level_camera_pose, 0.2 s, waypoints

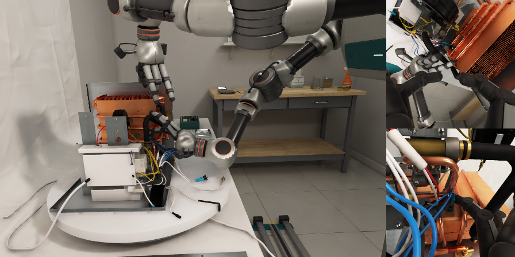R -140 242 795, -96 -15 22, 12 -98 -13, 1, tips 0 -8 143, 23 94 135, 0 11 148, -23 78 145. L -136 80 766, -11 96 27, -54 -29 79, 24, tips 0 22 129, 23 -102 129, 0 -20 131, -23 -103 129. Base. Camera 475, -1 26 97, 100 3 0
R465560449404485522512402487001t500500500i500500500m500500500r500500500 L466520441489596527446471579024t500500500i500500500m500500500r500500500 B500500500

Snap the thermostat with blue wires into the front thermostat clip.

R464561450404485522512402486000t500507497i500494504m500479489 Li500499500
